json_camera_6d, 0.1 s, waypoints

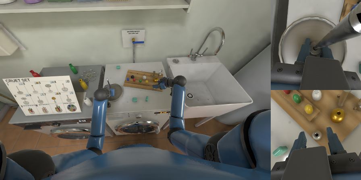R 173 -46 823, -44 3 90, 73 -56 38, 53. L -188 4 797, 2 -11 99, 100 3 -2, 29. Base. Camera 729, 0 -56 -83
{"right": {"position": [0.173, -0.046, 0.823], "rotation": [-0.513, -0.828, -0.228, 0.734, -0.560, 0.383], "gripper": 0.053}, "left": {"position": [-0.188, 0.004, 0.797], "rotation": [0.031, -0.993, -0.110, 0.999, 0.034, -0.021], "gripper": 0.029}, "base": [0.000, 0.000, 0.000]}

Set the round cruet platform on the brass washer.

{"right": {"position": [0.173, -0.045, 0.822], "rotation": [-0.515, -0.825, -0.231, 0.730, -0.564, 0.387], "gripper": 0.053}, "left": {"position": [-0.188, 0.004, 0.797], "rotation": [0.031, -0.993, -0.118, 0.999, 0.033, -0.021], "gripper": 0.039}, "base": [0.000, 0.000, 0.000]}
